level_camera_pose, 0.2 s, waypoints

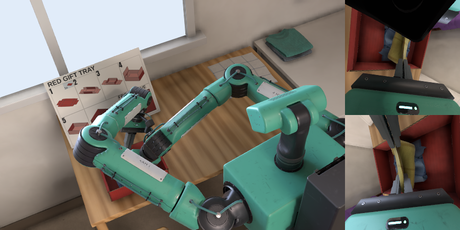R -265 1210 884, -57 81 12, 79 51 34, 9. L -288 1186 971, -34 83 -45, -78 -51 -35, 2. Base. Camera 2040, -7 72 69, 100 9 0
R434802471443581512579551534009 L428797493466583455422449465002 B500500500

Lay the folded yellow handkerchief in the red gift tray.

R437803472443581512579551534006 L431798494466583455422449465005 B500500501
